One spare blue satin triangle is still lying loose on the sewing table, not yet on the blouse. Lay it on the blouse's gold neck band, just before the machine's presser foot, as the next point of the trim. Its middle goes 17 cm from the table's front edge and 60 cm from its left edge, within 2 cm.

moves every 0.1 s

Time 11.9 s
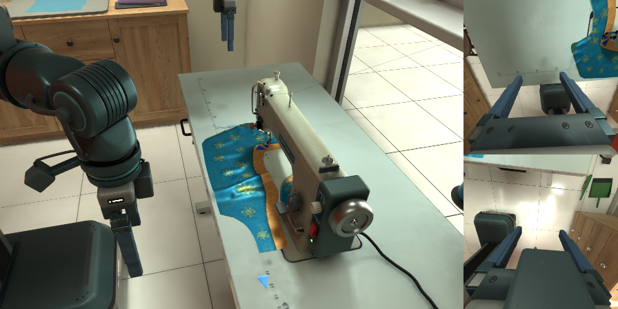C539 R463609329500600500524500403080e441546341 L494609529500600500524500403080e469546522

R499498500500500500460 L499498500
R503498502500500498460 L497498500500500498500
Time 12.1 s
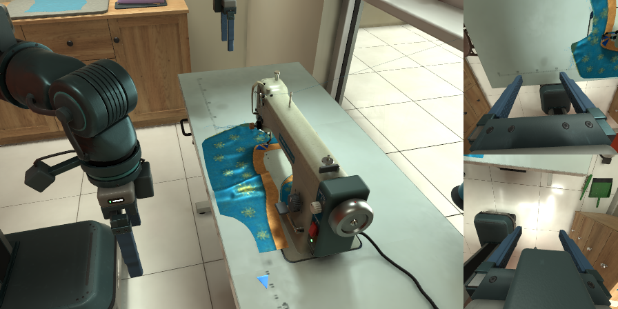C539 R463609329500600500524500403080e441546341 L494609529500600500524500403080e469546522

R509498505501501495460 L494498499501500494500
R517497508502501490460 L489497498503500489500
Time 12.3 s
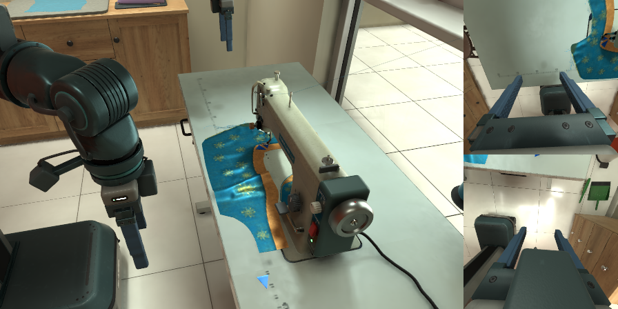C539 R466609331504600501523500403053e441546342 L493609528505600502524500403080e466546522

R524495511502501486460 L485495497504500485500
R529493513503501484468 L482492496504500482500
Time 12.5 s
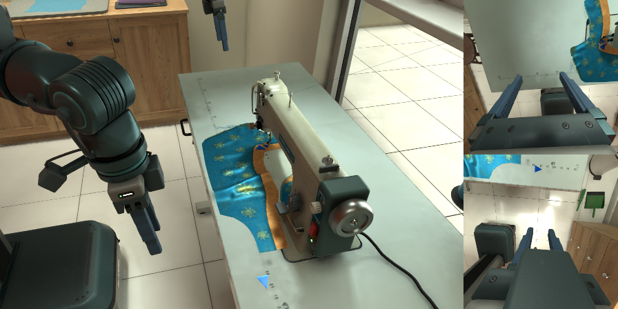C539 R471609333515599503523500403024e440546343 L490608527517599505524501403080e458546519

R533490515503502482500 L481488497504500480500
R534488515503502481500 L481485497504500479500
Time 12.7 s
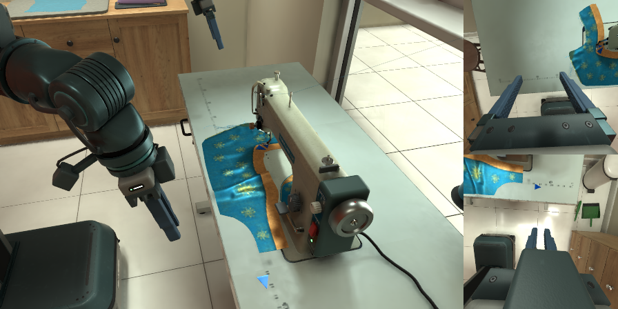C539 R479607336527596505521499402014e440546344 L486606527531595508524500403080e445546516

R534485515503502481500 L481482496504500480500
R533482514503502482500 L481479496505500480500
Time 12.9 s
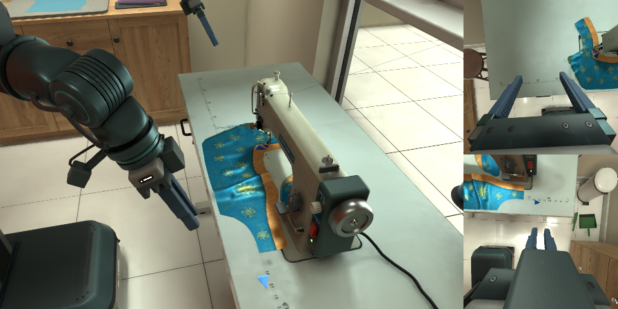C539 R486604339540592507519499402014e439546346 L482602526544589511524500403080e433546514

R534480515504502481500 L481476496505500480500
R533478515503502481500 L481473496505500480500
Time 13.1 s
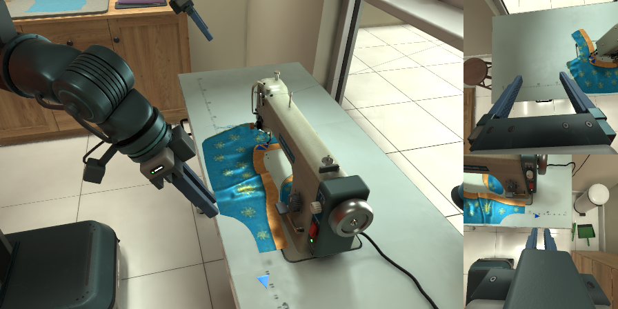C539 R493600342551586509518499402014e439546348 L479598525556582514524500403080e422546510

R533475515503502481500 L481471496504500480500
R531474514503501482500 L480469496504500480500
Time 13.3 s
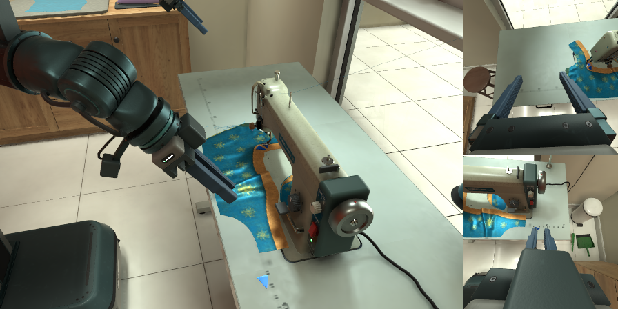C539 R500595345562578510516499401014e439546350 L475592524567572516524500403080e411546508

R530473513503501483500 L481468497504500481500
R526476511503501485500 L484471497504500484500
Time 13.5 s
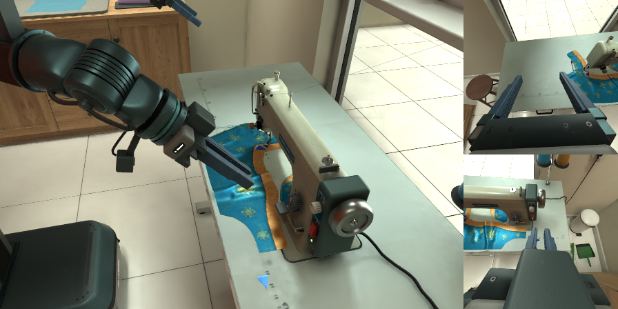C539 R506590348571570511516499401014e439546352 L471586523576562519524500403080e401546506

R519480509502501488500 L488476498503500487500
R511486506501501493500 L493484498502500492500
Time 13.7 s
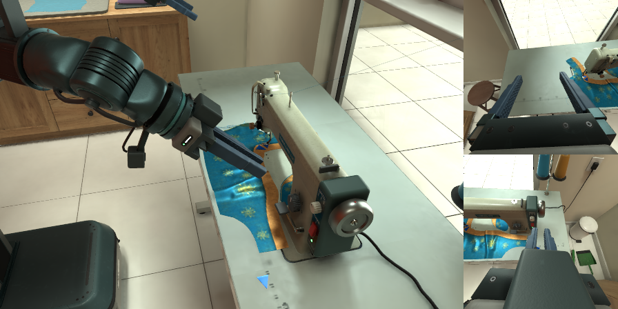C539 R510587350575565511515500401014e440546353 L469581522581556520524500403080e395546504

hold
R500497501500500499500 L499497500500500499500
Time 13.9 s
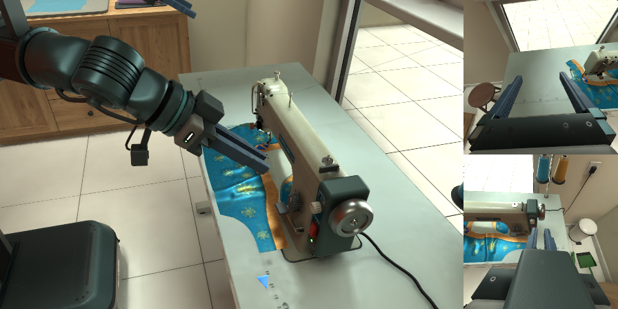C539 R511586350576564511515500401014e440546354 L469581522581554520524500403080e393546503

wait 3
L498499501
R498498501
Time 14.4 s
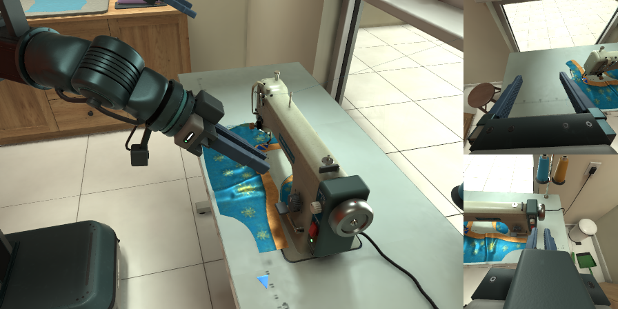C539 R511586350576564511515500401014e440546354 L469581522582554520524500403080e393546504

hold
L498499500
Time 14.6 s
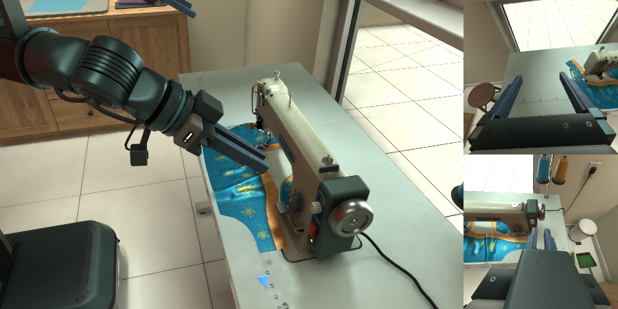C539 R510586350577563511515500401014e440546354 L469581522582554520524500403080e393546504

R499498500
hold
hold
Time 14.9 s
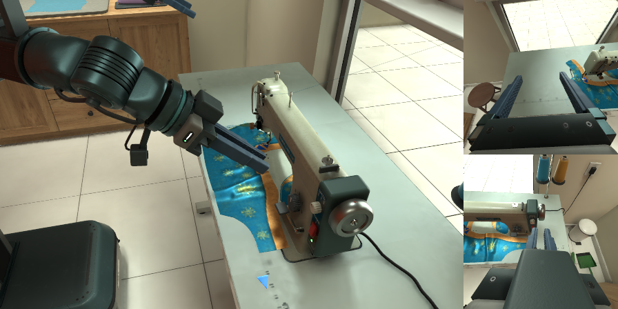C539 R511586350577563511515500401014e440546354 L469581522581554520524500403080e393546504

R499500500 L499501500
R499504500e499506500 L499504500e500506500
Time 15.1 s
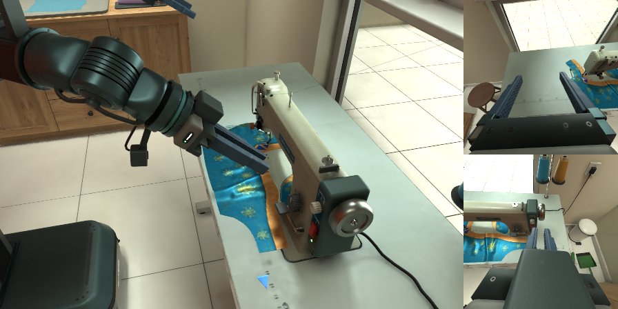C539 R511587350577563511515500401014e440546354 L469581522581555520524500403080e393546504

R498509500e499511500 L499509501e500511500
R498513501e499516500 L499514501e500516500
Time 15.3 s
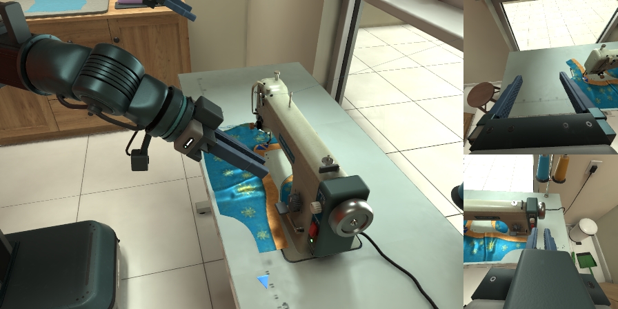C539 R510589350576563511515500401014e440548354 L469584522581554520524500403080e393548504

R499517501e500519500 L499518500e500519500
R499521500e501521500 L499522500e501521500
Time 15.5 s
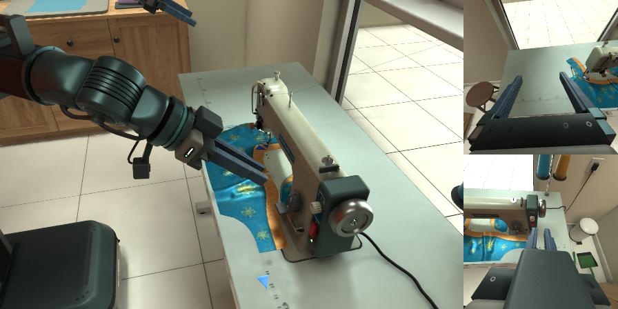C539 R510593350577563511515500401014e440552354 L469588522581555520524500403080e393552504

R499525500e502523500 L499526500e501523500
R499527500e503523500 L499528501e502523501
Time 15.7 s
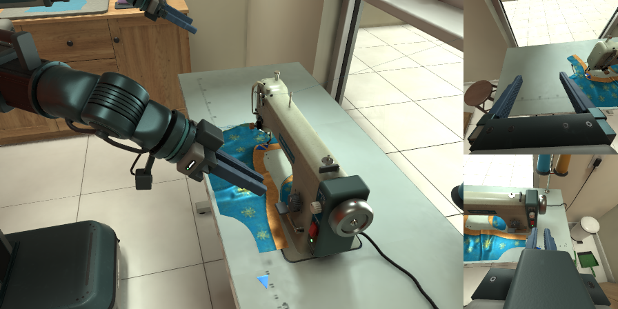C539 R510599350576564511515500401014e440557354 L469593522581555520524500403080e393557504

R499526501e502523500 L499526500e501523501
R499525501e501523500 L498525500e500523500
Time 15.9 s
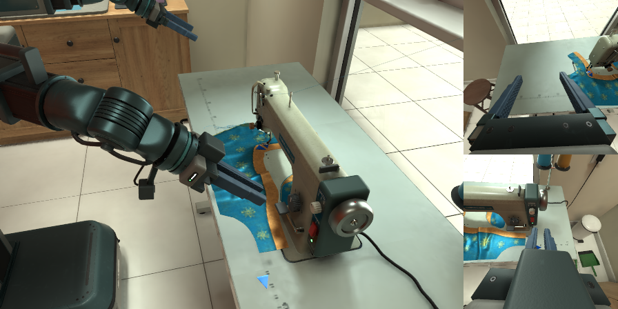C539 R510604350575565511515500401014e440562354 L469599522581556520524500403080e394562504

R499523500e500523500 L498524500e500523500
R499524500e501523500 L499525501e501523500
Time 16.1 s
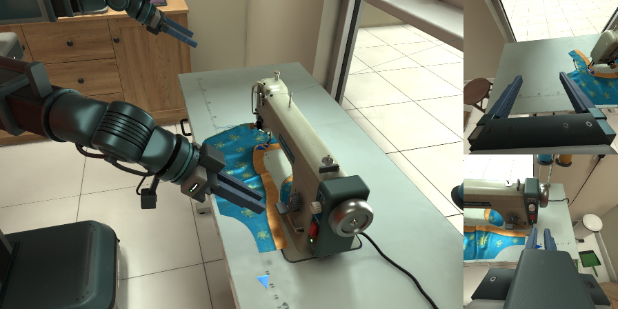C539 R510609350576565511515500401014e440567354 L468604522581556520524500403080e393567504

R499525500e501523500 L499525501e501523500
R499524501e501523500 L499524500e500523500
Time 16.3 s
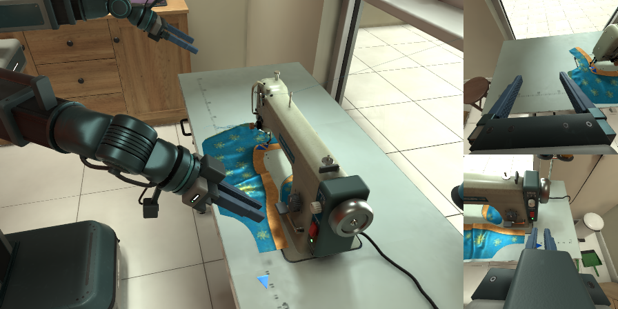C539 R511614350575565511515500401014e441572354 L468609522580556520524500403080e394572504

R499524500e500523500 L499524500e500523500
R499524500e500523500 L499524500e501523500
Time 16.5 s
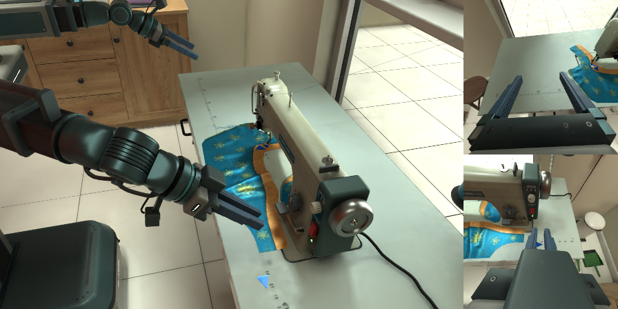C539 R510619350575565511515500401014e441577354 L468614522581556520524500403080e393577504

R499524500e500523500 L499525500e501523500
R499524501e500523500 L499525500e500523500
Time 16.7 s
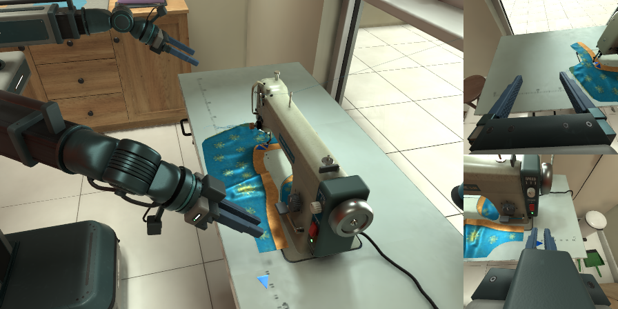C539 R510624350575565511515500401014e441582354 L468619522581556520524500403080e393582504

R499524501e500523500 L499524500e500523500
R499524500e500523500 L499524501e500523500
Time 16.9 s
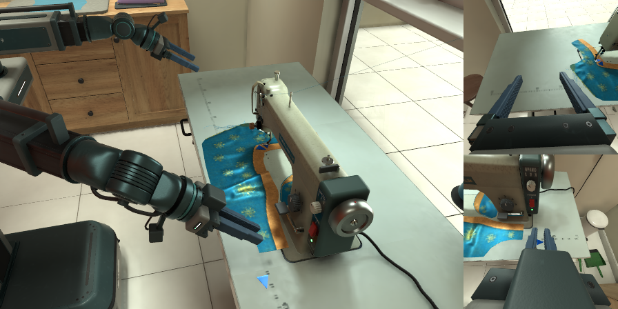C539 R510629350575565511515500401014e441587354 L468624522581556520524500403080e393587504

R499523500e500523499 L499524501e500523500
R499524500e500523500 L499525500e501523500
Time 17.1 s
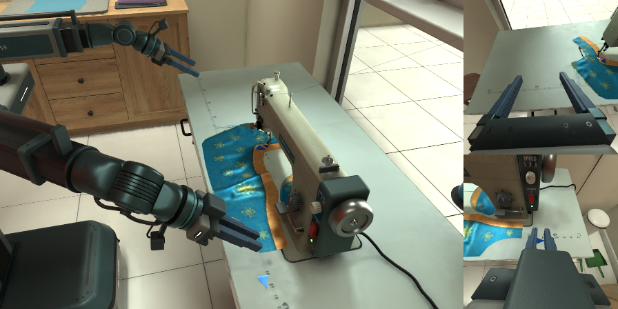C539 R510634350576565511515500401014e440592354 L468629522581556520524500403080e393592504

R499524500e500523500 L499524500e500523500
R499524500e500523500 L499524500e500523500
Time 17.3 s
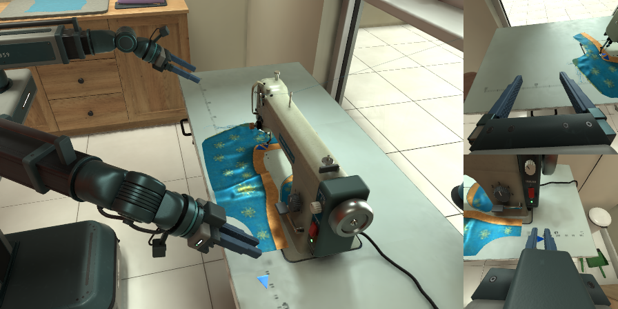C539 R510639350576565511515500401014e441597354 L469633522581556520524500403080e393597504

R499525500e500523500 L499525500e501523500
R499525501e500523500 L499526500e501523500
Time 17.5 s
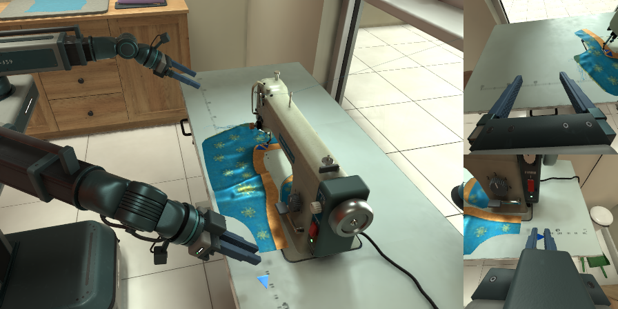C539 R510644350575565511515500401014e441602354 L468639522581556520524500403080e393602504

R499523501e500523500 L499524500e500523500
R499524500e500523500 L499524501e500523500
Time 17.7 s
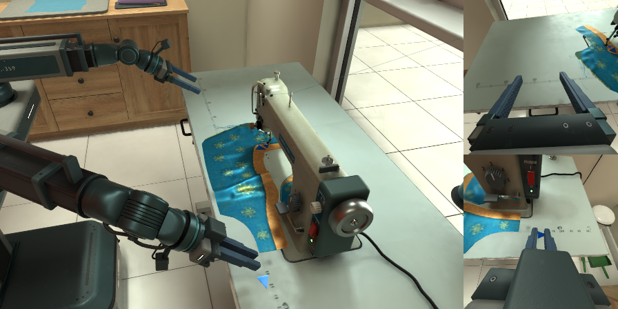C539 R510649350576565511515500401014e441607354 L468644522581556520524500403080e393607504

R499523500e500523499 L499523501e500523500
R499520500e498523500 L499520500e499523500
